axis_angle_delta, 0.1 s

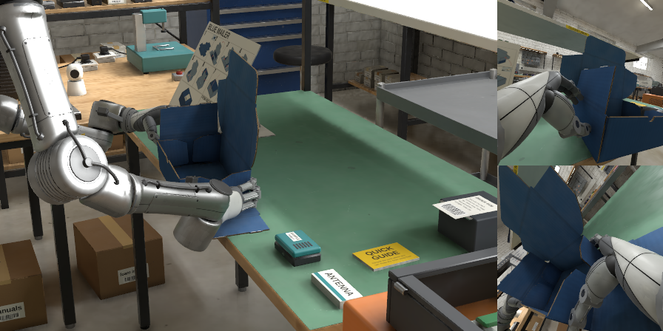R 482 -83 821, -2 100 -7, 100 2 -5, 104, tips 6 -40 114, 25 143 112, 6 143 112, -11 143 108. L 479 144 863, 30 -81 -50, -83 3 -55, 52, tips 13 -17 134, 24 -86 135, 7 -84 135, -11 -85 131. Base. Camera -52 -1641 1477, 35 87 -35, 93 -38 -2

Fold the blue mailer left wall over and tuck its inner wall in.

right position: 0.1 0.3 -0.1; rotation: 0.88 -0.04 -0.46 1.2; thumb: 0.0 0.2 0.1; index: 0.0 -0.3 0.2; ring: -0.1 0.1 0.0
left position: -0.4 -0.6 0.6; rotation: 0.02 -0.83 -0.56 14.5; gripper: 5.5; thumb: 0.0 0.1 0.0; index: 0.1 0.0 0.0; middle: 0.0 -0.1 0.0; ring: 0.0 -0.1 0.0
base: 0.0 0.0 0.0
